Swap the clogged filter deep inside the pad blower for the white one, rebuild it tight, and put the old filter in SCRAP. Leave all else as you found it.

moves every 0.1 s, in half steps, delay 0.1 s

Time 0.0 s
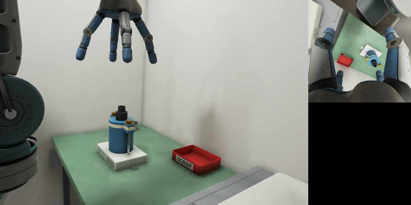C510 R478499385500600500465500594160t500407658i593500658m500593658r407500658e435457333

hold
B500500502
B500500509
B500500518
B500500527
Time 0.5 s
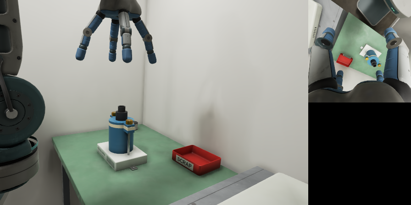C510 R478499387500600500464500593160t500407658i593500658m500593658r407500658e434457333

R499500502 B500500535
B500500543
B500500551
B500500557
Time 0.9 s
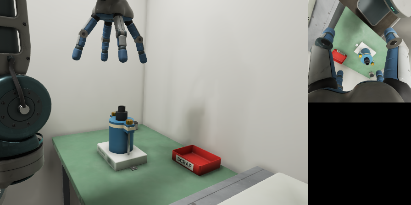C510 R471499398500600500454500589160t500407658i593500658m500593658r407500658e434457339

B500500563
R499500502 B500500568
B500500572
B500500576
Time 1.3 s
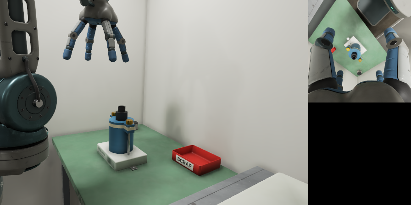C510 R459499412500600500439500580160t500407658i593500658m500593658r407500658e432457349

B500500580
B500500582
B500500583
B500500582
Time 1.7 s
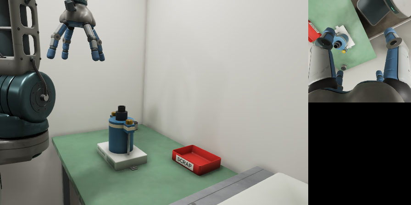C510 R435499430500600500420500561160t500407658i593500658m500593658r407500658e427457361

B500500582
B500500580
B500500577
B500500573
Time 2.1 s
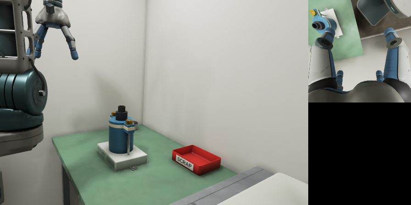C510 R409499440500600500408500540160t500407658i593500658m500593658r407500658e418457371

B500500569
B500500563
B500500557
B500500550
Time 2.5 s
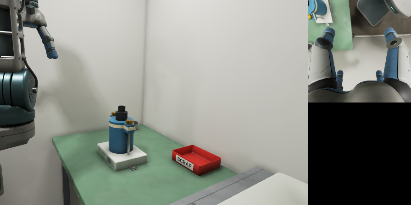C510 R387499444500600500402500520160t500407658i593500658m500593658r407500658e410457378

B500500543
R502500500 B500500535
B500500527
B500500518
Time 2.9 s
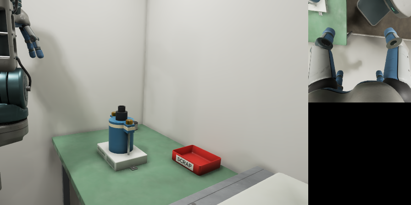C510 R373499444500600500400500508160t500407658i593500658m500593658r407500658e403457382

B500500509
R502500500 B501500500
B504500488
B509500474
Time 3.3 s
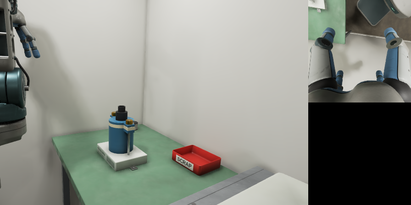C510 R371499443500600500400500506160t500407658i593500658m500593658r407500658e402457383

R502500502 B513500460
B517499450
R502500500 B520499441
B523499434
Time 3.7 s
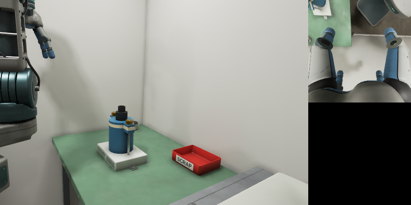C510 R383499449500600500401500516160t500407658i593500658m500593658r407500658e407457385

R502500500 B525498429
B526498424
B526498424
B526498426
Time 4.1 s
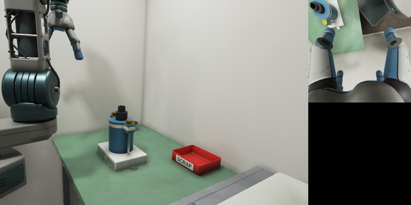C510 R414499457500600500408500539160t500407658i593500658m500593658r407500658e420457389

R500500500 B525498430
B523498436
B520499444
B517499454
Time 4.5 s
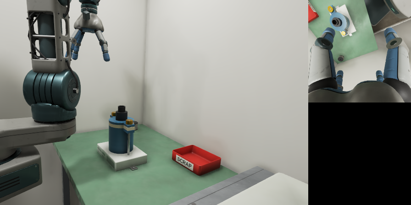C510 R441499457500600500418500558160t500407658i593500658m500593658r407500658e432457390

B513499464
R498500501 B508499476
B503500489
R496498501
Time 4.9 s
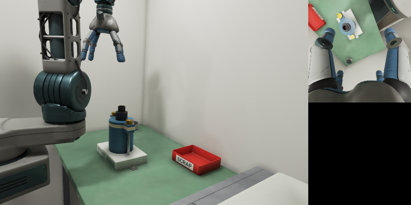C510 R452499456500600500424500565160t500407658i593500658m500593658r407500658e439457389

hold
R500500500
hold
hold
E499500
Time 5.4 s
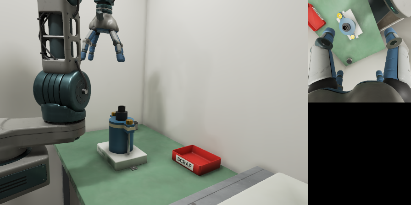C510 R452499456500600500424500565160t500407658i593500658m500593658r407500658e439457389

E485497
E458490
E427483
E408478
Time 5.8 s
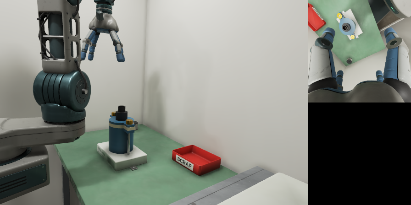C510 R452499456500600500424500565160t500407658i593500658m500593658r407500658e439457389

E409478
E432484
hold
hold
